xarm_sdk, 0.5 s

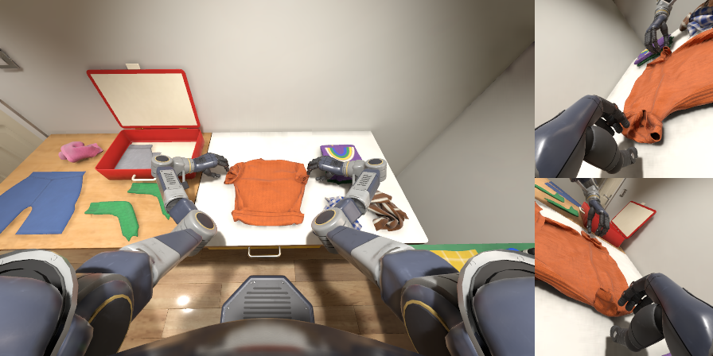R 571 -204 798, 21 37 -91, 44 79 42, 32, tips 15 23 125, 21 70 125, 4 70 125, -12 70 122, -27 72 109. L 588 202 798, 22 -37 -91, -45 78 -42, 31, tips 15 -24 124, 21 -70 125, 4 -70 125, -12 -71 122, -28 -72 109. Base. Head 0 54. Camera 107 0 1430, 58 0 -82, 0 -100 0
right.set_servo_cartesian([571.1, -204.0, 798.2, 154.9, 0.1, 150.6])
right.set_gripper_position(282)
right.move_thumb(15.0, 23.3, 124.5)
right.move_index(21.2, 69.9, 125.3)
right.move_middle(3.8, 70.3, 124.9)
right.move_ring(-12.2, 70.1, 122.0)
right.move_little(-27.2, 72.4, 108.9)
left.set_servo_cartesian([588.0, 202.0, 798.1, -154.9, 0.2, -149.9])
left.set_gripper_position(276)
left.move_thumb(15.4, -23.8, 124.4)
left.move_index(21.3, -70.2, 125.3)
left.move_middle(4.3, -69.7, 125.2)
left.move_ring(-12.2, -70.6, 121.8)
left.move_little(-27.7, -72.1, 109.4)
base.move(0.0, 0.0, 0.0)
head.move(0.1, 54.4)

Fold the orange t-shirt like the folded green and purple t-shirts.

right.set_servo_cartesian([570.0, -216.2, 800.9, 156.3, -0.3, 148.1])
right.set_gripper_position(283)
right.move_thumb(14.9, 23.0, 123.9)
right.move_index(21.4, 70.2, 125.8)
right.move_middle(3.8, 70.1, 124.9)
right.move_ring(-12.2, 70.3, 122.0)
left.set_servo_cartesian([587.6, 218.5, 801.5, -156.3, -0.2, -147.9])
left.move_thumb(15.4, -23.9, 124.4)
left.move_index(20.5, -70.8, 124.5)
left.move_middle(3.6, -69.4, 125.2)
left.move_ring(-12.1, -70.8, 121.9)
left.move_little(-27.8, -72.2, 109.4)
base.move(-0.1, 0.0, 0.0)
head.move(0.2, 54.4)
